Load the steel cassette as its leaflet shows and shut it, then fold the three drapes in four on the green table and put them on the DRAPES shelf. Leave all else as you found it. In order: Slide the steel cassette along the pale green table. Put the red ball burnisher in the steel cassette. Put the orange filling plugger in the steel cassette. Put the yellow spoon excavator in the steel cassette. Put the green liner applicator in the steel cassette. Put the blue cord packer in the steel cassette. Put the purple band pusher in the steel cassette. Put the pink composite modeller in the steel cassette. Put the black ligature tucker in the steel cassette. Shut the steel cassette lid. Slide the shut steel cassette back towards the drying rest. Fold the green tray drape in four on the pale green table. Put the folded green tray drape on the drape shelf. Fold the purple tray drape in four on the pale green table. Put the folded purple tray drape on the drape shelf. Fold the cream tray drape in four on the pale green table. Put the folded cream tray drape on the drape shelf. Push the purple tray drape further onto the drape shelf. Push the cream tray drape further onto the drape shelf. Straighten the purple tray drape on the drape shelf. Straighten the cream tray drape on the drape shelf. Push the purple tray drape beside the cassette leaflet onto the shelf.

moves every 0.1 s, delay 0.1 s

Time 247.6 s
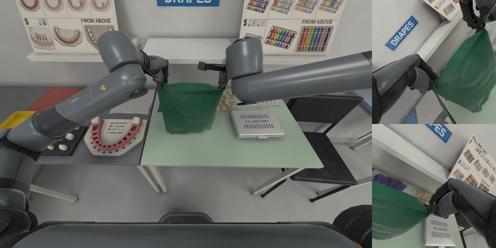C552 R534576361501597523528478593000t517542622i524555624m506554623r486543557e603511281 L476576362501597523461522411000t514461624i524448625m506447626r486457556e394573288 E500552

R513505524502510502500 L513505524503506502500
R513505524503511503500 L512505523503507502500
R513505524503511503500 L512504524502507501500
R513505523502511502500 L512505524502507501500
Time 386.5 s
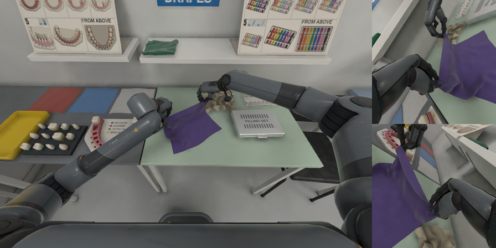C552 R523624390489598518410482539000t517540622i524556624m506555623r486543556e594559300 L472622359489598517454510412000t517457621i524443624m506447622r486458556e404603270 E500552

R511508485497498498500 L511510484497498498500
R512511484497497498500 L511511484497498498500
R512512484497497498500 L511512484497498498500
R512512484497497497500 L511514485497497498500
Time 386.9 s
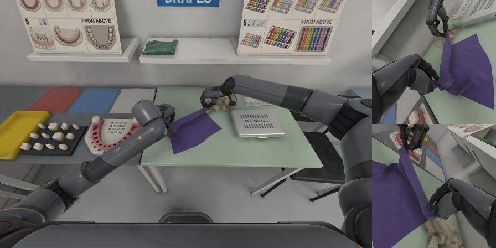C552 R527628383491599514408487536000t517540622i524556624m506555623r486543556e598558297 L477627352491599513457508410000t517457621i524443624m506447622r486458556e406605268 E500552

R510514484497497497500 L510515486497496497500
R510514486497497498500 L509516487497496497500
R509515487497497498500 L509516488497497498500
R510516487497497498500 L509517488497496498500
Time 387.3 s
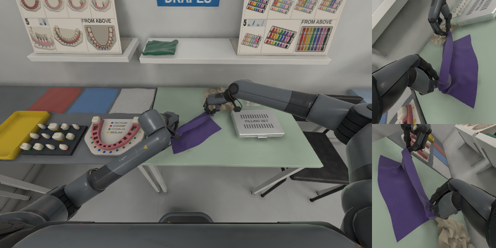C552 R532634377494599509406491533000t517540622i524556624m506555623r486543556e601560295 L482634346495600508462506408000t517457621i524443624m506447622r486458556e409609263 E500552

R510516487496497497500 L509517488497496498500
R509517487496497497500 L508518488497496497500
R508517489497497498500 L507519490497496497500
R506516492497497498500 L505517493497497498500
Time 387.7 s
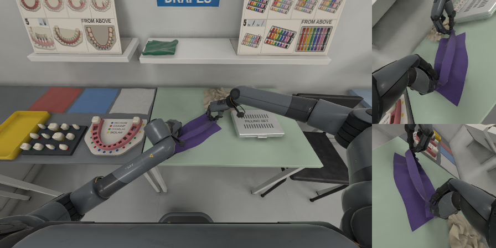C552 R536642371498600504404497529000t517540622i524556624m506555623r486543556e602562293 L485642341498600503468502405000t517457621i524443624m506447622r486458556e412612259 E500552

R504514494497498498500e496502503 L504514496498498499500
R503511496498498498500 L502512497499498499500
R502507498 L501508498499499499500
L501504498
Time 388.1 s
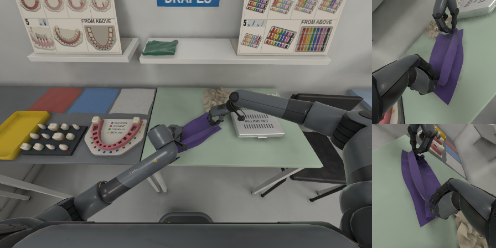C552 R538647368500600501403500525000t517540622i524556624m506555623r486543556e601564293 L487648339500600500471500404000t517457621i524443624m506447622r486458556e414614256 E500552

R500501500
hold
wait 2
R501501499 L500501499
R502503499 L500503498
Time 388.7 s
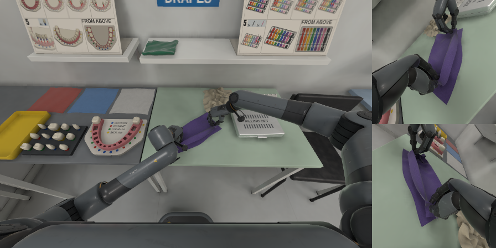C552 R538648368500600501403500525000t517540622i524556624m506555623r486543556e601564293 L487649339500600500471500404000t517457621i524443624m506447622r486458556e414614256 E500552

R503505498 L500506498
R502506498 L500507498
R501507499 L500508498
R501507500 L500508499
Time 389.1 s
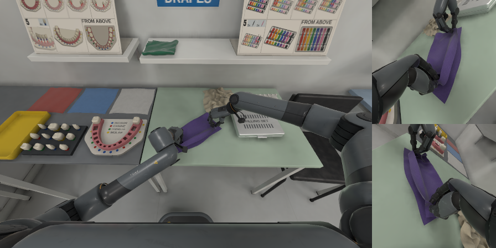C552 R539650368500600501403500525000t517540622i524557624m506555623r486543556e601565293 L487651338500600500471500404000t517457621i524443624m506447622r486458556e414615255 E500552

R500506500 L500506499m500501500
R500504500 L500505499
R500502500 Lt502493498
hold
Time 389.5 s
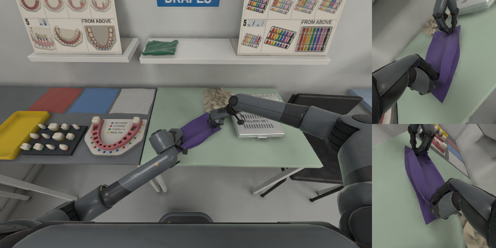C552 R539653368500600500403500525000t517540622i524557624m506555623r486543556e600567293 L487653338500600500471500404000t517457621i524443624m506448622r486458556e414615254 E500552

Li499507498m500501500
hold
Lm500502499
Rt501510497
R501500500t500504498i500498499m500499499r500499503 L499501499t501498499i500503499m500498501r500501503
R503500500t500496501i500503500m500505501r500499505 L499501498t501506501i500498500m500493502r500503506
R503500499t499488502i501508501m500510502r500497507 L499501497t500514503i501491501m500487503r500501506
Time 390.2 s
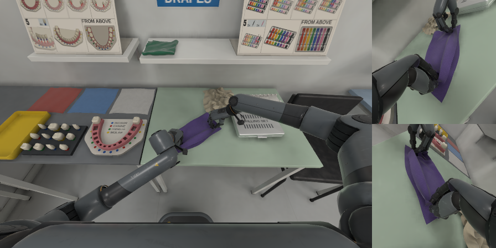C552 R539653368500600501403500525000t517540622i524557624m506555623r487542558e600567293 L487654337500600500471500404000t517458621i524443624m506447622r487458558e414615254 E500552

R503500499t499490502i501506501m500507501r500498507 L499500497t500511502i500495500m500492502r500501506
R503500499t500488501i501509501m500509501r500499505 L499500497t500512501i501490500m500488501r500500505
R503499499t500496500i500502500m500502500 L499500497t500504500i500496500m500494501
R502498499t500493500i501506500m500507500 L500499497t500507500i501490500m500489500
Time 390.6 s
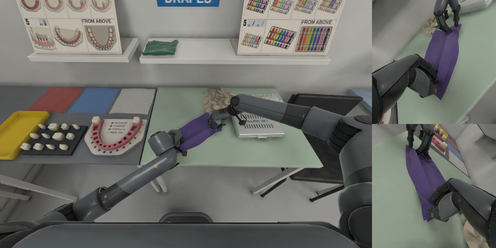C552 R541653367500600501403500525021t517528624i525566625m506565625r487540566e601567292 L486654336500600500471500404020t517471623i525435624m506435624r487460566e413615253 E500552

R502498500t500498500i500502500m500502500r500500501 L500497497t500503500i501494500m500493500
R503497500t500493500i501507500m500507500 L499496497t500508500i501489500m500489500
R503495499t500493500i501507500m500506500 L499495498t500507500i500495500m500494500e497499502
R501491499t500494500 L499492499i500498500m500498500e497498504
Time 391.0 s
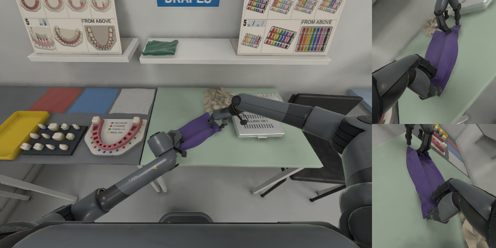C552 R542652367500600501403500525031t517523623i526571625m506571625r487540567e602566292 L486653335500600500471500404036t517477623i526425624m506424625r487460566e413615252 E500552

R500488500m500503500 L500489500m500502500
R500486500 L500486500
R500485500 L500484500i500501500
R500484500 L500483500
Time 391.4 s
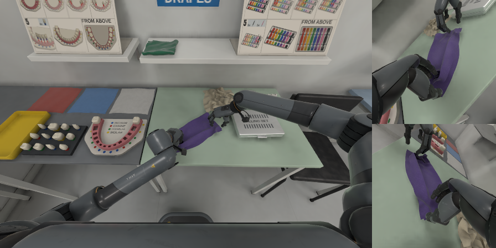C552 R542646367500600501403500525040t517519623i526575625m506575625r487540567e604564291 L486647335500600500471500404040t517481623i526424624m506425625r487460566e412614253 E500552

R500485500 L499485500
R500491500 L500492500
L500498500
hold
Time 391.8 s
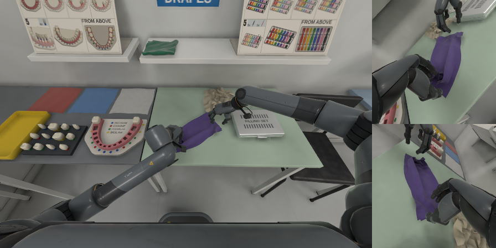C552 R542641367500600501403500525040t517519623i526575625m506575625r487540567e605561290 L486642335500600500471500404040t517481623i526425624m506425625r487460566e412614255 E500552

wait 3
R499500500
hold
hold
L500501500500498500500m500501500
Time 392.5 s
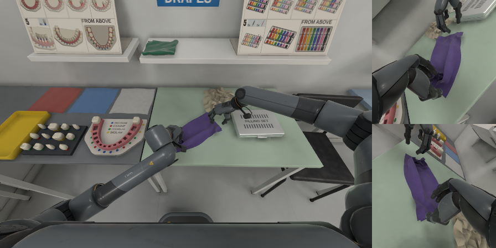C552 R542641367500600501403500525040t517519623i526575625m506575625r487540567e605561290 L486642335500600500471500404040t517481623i526425624m506425625r487460566e412614254 E500552

L499502500500496500500t500497500i500501500
L498503500500493500500t500492499i500503500m500504499r500500498
L497504501500491500500t500497500i500504500m500503500r500500501
L496505502500490500500t500498500i500501500m500502500r500500501
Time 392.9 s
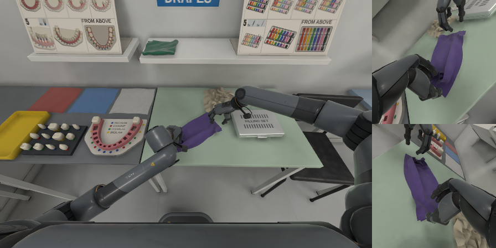C552 R542641367500600501403500525040t517519623i526575625m506575625r487540567e605561291 L486643335500600500477500403036t517479623i526426624m506426624r487460566e413615254 E500552

L496506502500488500500i500501500r500500501
L496506502500487500500
L496506501500487500500t500495499i500503499m500503499r500500498
L496506501500488501500t500497500i500504500m500504500r500500499
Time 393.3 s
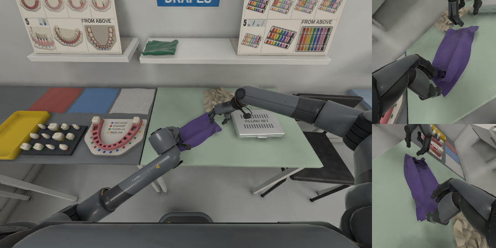C552 R542641367500600501403500525040t517519623i526575625m506575625r487540567e605561290 L484646336500600500494500400032t517477623i526428624m506428624r487460567e417617252 E500552

L497505501500490501500t500499500i500500501m500501500
L498503501500493500500t501495499i500502500m500502500r500500499
L498502501500495500500t500500501i500502500m500502500r500500501
Lt500497500
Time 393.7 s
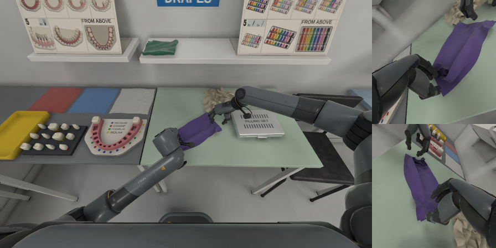C552 R542641367500600501403500525040t517519623i526575625m506575625r487540567e605561290 L483648336500600500509500400027t517474623i526430625m506431624r487460566e421618250 E500552

Lt500502501
L500500500t500497499i500501500m500501500
Lt500501500m500500501
hold
L500501500
L500502501
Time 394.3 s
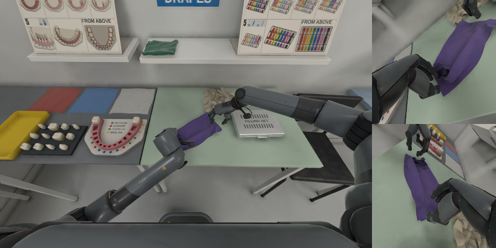C552 R542641367500600501403500525040t517519623i526575625m506575625r487540567e605561290 L482648336500600500512500401023t517472623i525433624m506433625r487460567e421619250 E500552

L500503501
L500503501e497499502
L500505501
L499506501
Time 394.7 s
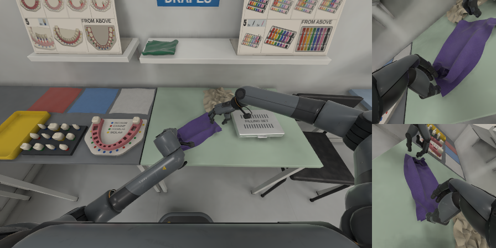C552 R542641367500600501403500525040t517519623i526575625m506575625r487540567e605561291 L482650337500600500511500401023t517473623i525433624m506433625r487460567e421618251 E500552

L500506501
L500505500
L500505500
L500505500
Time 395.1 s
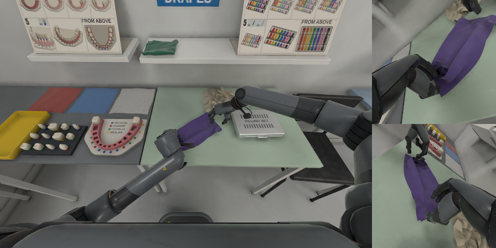C552 R542641367500600501403500525040t517519623i526575625m506575625r487540567e605561290 L482652337500600500512500401023t517473623i525433624m506433625r487460567e421618251 E500552

L500505500
L500504500
hold
L500501499
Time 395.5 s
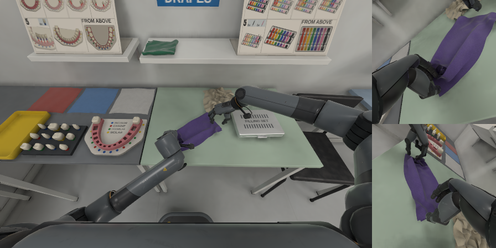C552 R542641367500600501403500525040t517519623i526575625m506575625r487540567e605561290 L482654337500600500512500401023t517473623i525433624m506433625r487460567e421618250 E500552

hold
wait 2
L500500501m500502499
L501500502t500496500i500502500m500504499r500500499
L502500502t500499500i500501500r500500501
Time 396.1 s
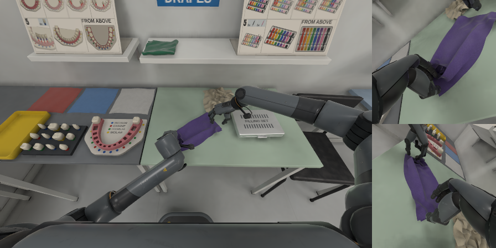C552 R542641367500600501403500525040t517519623i526575625m506575625r487540567e605561290 L482654337500600500512500401023t517473623i525433624m506433625r487460567e421618250 E500552

L502500502t500496500i500504500m500505500r500500501
L502500502t500497500i500504500m500504500r500500501
Li500504500m500504500
L501500500t500497500i500504500m500505500
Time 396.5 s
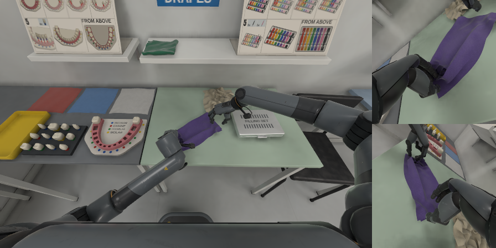C552 R542641367500600501403500525040t517519623i526575625m506575625r487540567e605561290 L483654338500600500512500401015t517469623i525436624m506439624r487460567e422618251 E500552

Lt500497500i500504500
Lt500497500i500504500m500504500
Lt500497500i500504500m500505500
Lt500496500i500505500m500505500
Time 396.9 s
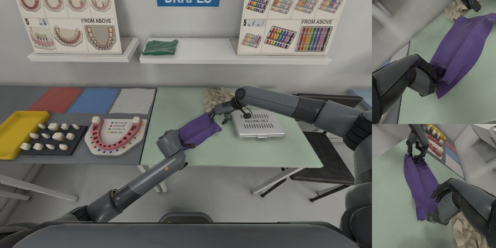C552 R542641367500600501403500525040t517519623i526575625m506575625r487540567e605561290 L483655338500600500512500401007t517466623i525441624m506444624r487460567e422619251 E500552

Li500505500m500505500
Lt500496500i500505500m500505500
Lt500496500i499505500m500505500
Lt500496500i499506499
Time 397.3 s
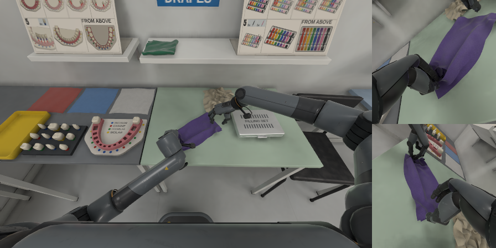C552 R542641367500600501403500525040t517519623i526575625m506575625r487540567e605561290 L483655338500600500512500401000t517462623i524446625m506450625r487460567e422619251 E500552

Lt500495500
Lt500495500
Lt500493499
Lt501494498m500503498r500500499
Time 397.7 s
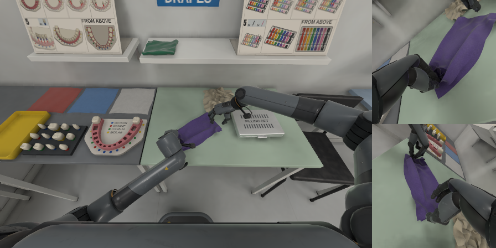C552 R542641367500600501403500525040t517519623i526575625m506575625r487540567e605561290 L483655338500600500512500401000t517461625i524449625m506452625r487460567e422619251 E500552

Lt501488496i499506498m500505497r500500498
Lt502483494i499509497m500508496r500500497
Lt502482493i499510496m500508495r500500497
Lr500500497
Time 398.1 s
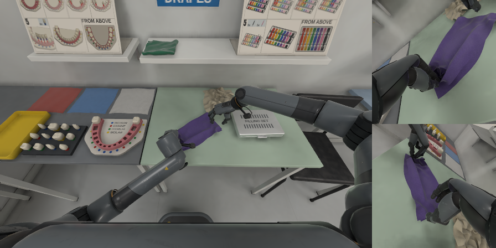C552 R542641367500600501403500525040t517519623i526575625m506575625r487540567e605561290 L483655338500600500512500401000t516458624i524449625m506452625r487460565e422619251 E500552

Lr500500497
L500499500r500500497
L500498499r500500497
L499497498r500500497
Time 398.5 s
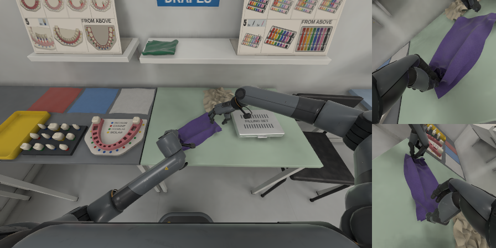C552 R542641367500600501403500525040t517519623i526575625m506575625r487540567e605561290 L483654338500600500512500401000t516458624i524449625m506453624r487460561e422619251 E500552

L499496497
L499495497m500508496r500499498
L500495497r500499498
L500495496
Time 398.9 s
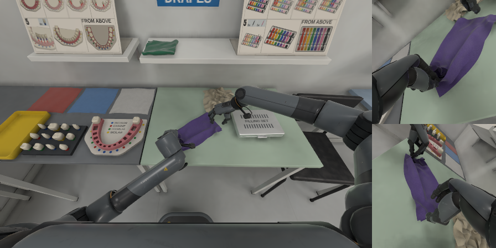C552 R542641367500600501403500525040t517519623i526575625m506575625r487540567e605561291 L483652337500600500512500401000t516458624i524449625m506453625r487459558e421619251 E500552

L500495496r500499499
L499495497r500499499
L499496498r500499499
L499498498
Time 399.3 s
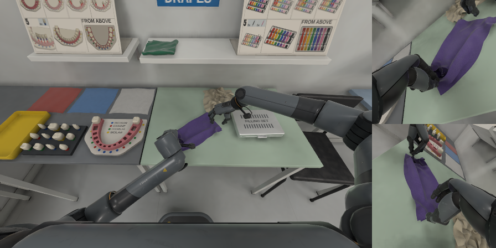C552 R542641367500600501403500525040t517519623i526575625m506575625r487540567e605561291 L483650335500600500511500401000t516458624i524449625m506453625r487458557e421619250 E500552

L500499498r500499500
L500499499t501500500i500500499m500496500r500501504
Lt500501500i500499500r500502506
Li500499500m500496500r500502507
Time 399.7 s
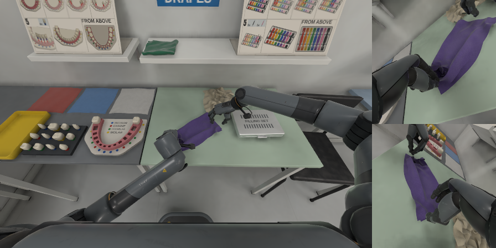C552 R542641367500600501403500525040t517519623i526575625m506575625r487540567e605561291 L483650335500600500512500401000t517459624i524448625m506451625r487458558e421619249 E500552

Lt500498499i500501500m500499500r500501505
Lt500496499i500502499m500501500
Li500503499m500502499
Lr500500499
Lt501496499r500500499
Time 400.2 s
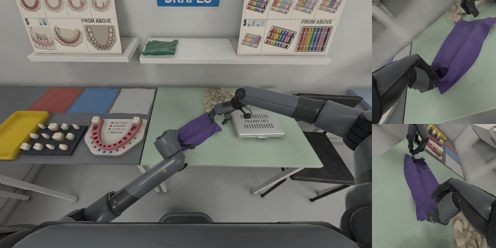C552 R542641367500600501403500525040t517519623i526575625m506575625r487540567e605561290 L483650335500600500512500401000t516458624i524447625m506449624r487460564e421619250 E500552

Lt501497499
hold
Lr500500501
Lt501496499
hold
L500499500
L501497502
L502495504
L503492507t500497499i500502499
L504491510
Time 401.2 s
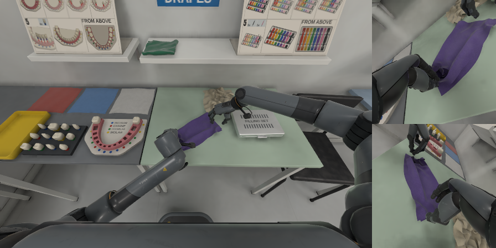C552 R542641367500600501403500525040t517519623i526575625m506575625r487540567e605561291 L483649336500600500512500401000t517458624i524447625m506449624r487460564e422619251 E500552

L506493514
L509496518
L510498519r500500499e509497519
L510500519
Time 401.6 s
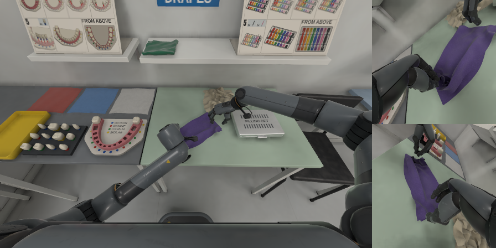C552 R542641367500600501403500525040t517519623i526575625m506575625r487540567e605561291 L486646342500600500512500401000t516458624i524447625m506449624r487460564e425618256 E500552

L511501519t501496499i500503499
L510502519
L509506517
L507511513
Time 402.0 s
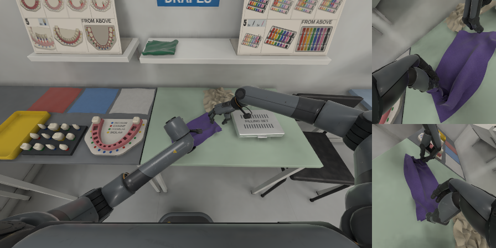C552 R542641367500600501403500525040t517519623i526575625m506575625r487540567e605561290 L490646350500600500512500401000t516458624i524447625m506449624r487460564e430617264 E500552

L503514507
L500514502t500497499
L499511499
L499508499
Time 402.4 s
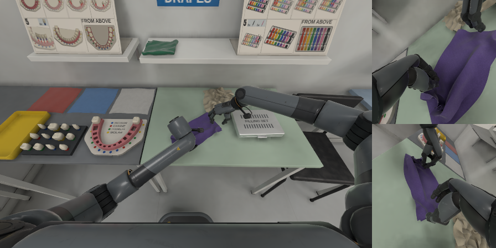C552 R542641367500600501403500525040t517519623i526575625m506575625r487540567e605561290 L492652354500600500512500401000t516458624i524447625m506449624r487460564e432616266 E500552

Lt501495499i500505499m500506499
Lt502489497i499509498m500508498r500500499
Lt502483494i499511496m500511496r500500497
Lt502483493i499511496
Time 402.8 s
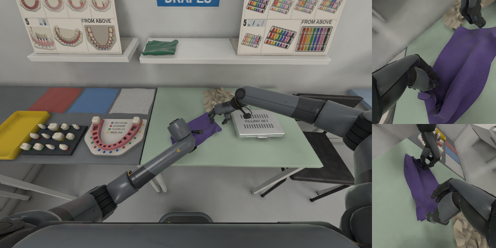C552 R542641367500600501403500525040t517519623i526575625m506575625r487540567e605561290 L492654354500600500512500401000t516458624i524448625m506451625r487460563e432617265 E500552

Lr500500497
L500500499r500500497
hold
L499500498r500499498
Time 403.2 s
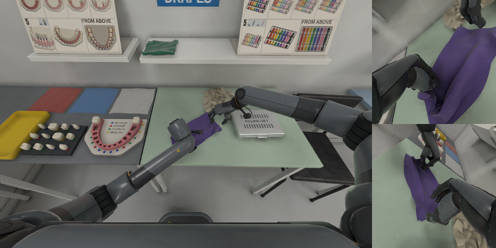C552 R542641367500600501403500525040t517519623i526575625m506575625r487540567e605561290 L492654354500600500512500401000t516458624i524449625m506453625r487460560e432617265 E500552

L497500496
L496500495r500499499
L497500495r500499499
L497500495r500499499
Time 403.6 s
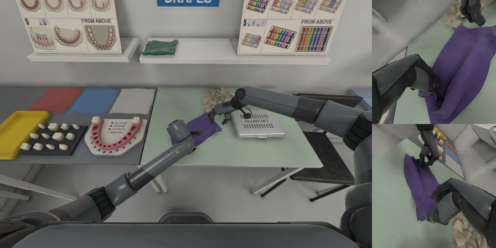C552 R542641367500600501403500525040t517519623i526575625m506575625r487540567e605561290 L491654352500600500512500401000t516458624i524449625m506453625r487459558e431617264 E500552

L496500495r500499499
L496500496
L497500496
L497500495
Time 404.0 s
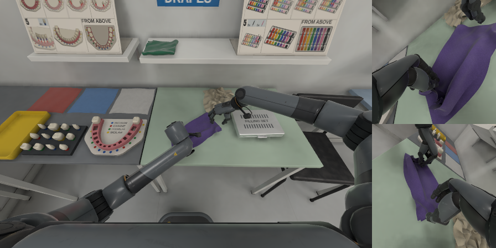C552 R542641367500600501403500525040t517519623i526575625m506575625r487540567e605561290 L489654350500600500512500401000t516458624i524449625m506453625r486457556e429618262 E500552

L497500495
L497500495
L496500495
L496500495
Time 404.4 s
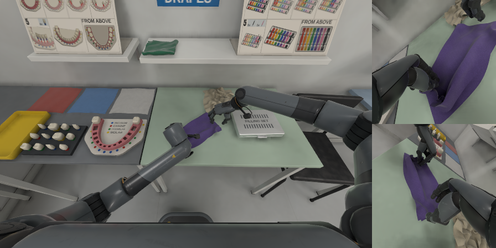C552 R542641367500600501403500525040t517519623i526575625m506575625r487540567e605561290 L488654348500600500512500401000t516458624i524449625m506453625r486457556e428618260 E500552

L496500495
L497500495
L497500495e494499498
L497500496
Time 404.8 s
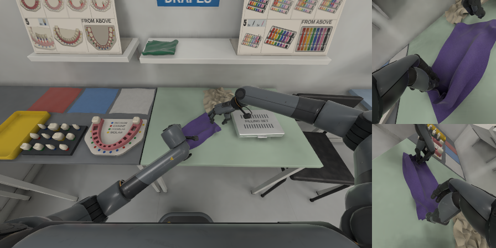C552 R542641367500600501403500525040t517519623i526575625m506575625r487540567e605561290 L487654346500600500512500401000t516458624i524449625m506453625r486457556e427618258 E500552

L496500496
L496500495
L496500495
L497500495
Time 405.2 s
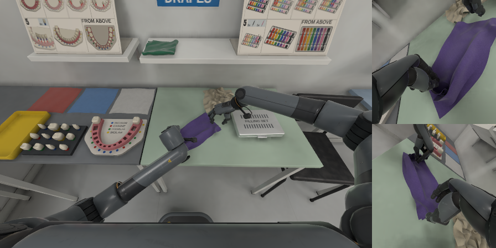C552 R542642367500600501403500525040t517519623i526575625m506575625r487540567e605561290 L485654344500600500512500401000t516458624i524449625m506453625r486457556e424618256 E500552

L497500496
L497500496
L498500497
hold
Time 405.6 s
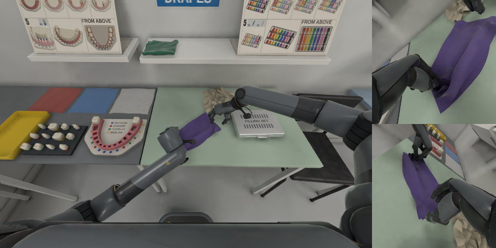C552 R542642367500600501403500525040t517519623i526575625m506575625r487540567e605561290 L484654342500600500512500401000t516458624i524449625m506453625r486457556e423618255 E500552

hold
R497500500
R494501501e496498505
R490502502
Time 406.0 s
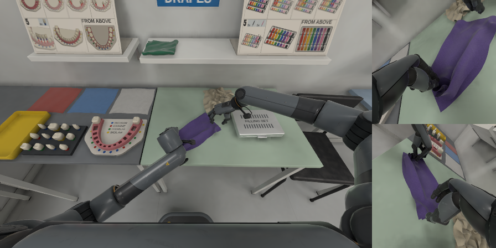C552 R541642367500600501403500525040t517519623i526575625m506575625r487540567e605561291 L484654342500600500512500401000t516458624i524449625m506453625r486457556e423618254 E500552

R487502502
R484502503
R481503504i500499500
R480503504
